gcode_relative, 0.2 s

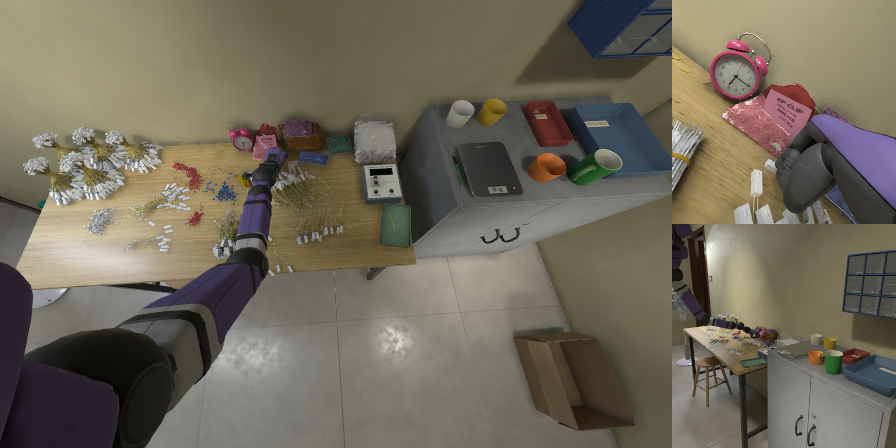R 0 663 16, 3 33 -94, 10 94 33, 0, tips 22 45 80, 18 50 119, 6 37 88, -9 32 78, -19 32 71. Base. Camera 205 56 813, 3 36 -93, 100 -8 0

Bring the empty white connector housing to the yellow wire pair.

G91 G1 X-12.7 Y0.9 Z0.0 A0.0 B0.0 C0.0 S0.5
